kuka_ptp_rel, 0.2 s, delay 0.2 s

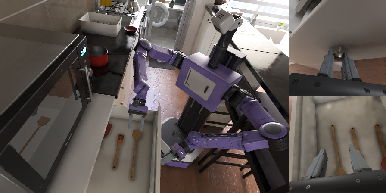R joints 114 29 66 91 86 43 7, 631 -12 175, 49 47 -74, 70 -71 1, 51. L joints 115 47 35 120 -20 55 53, 590 177 63, 89 -21 -40, -45 -49 -75, 21. Torso joints 594. Camera 952 324 856, -52 -50 -69, -76 64 12

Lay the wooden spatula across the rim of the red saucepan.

R: PTP_REL {A1 -2.88, A2 -5.72, A3 0.98, A4 -8.77, A5 2.39, A6 3.15, A7 -5.53}
R: GRIP(51.0)
L: PTP_REL {A1 0.02, A2 -0.08, A3 0.02, A4 0.02, A5 0.06, A6 0.08, A7 -0.05}
L: GRIP(0.0)
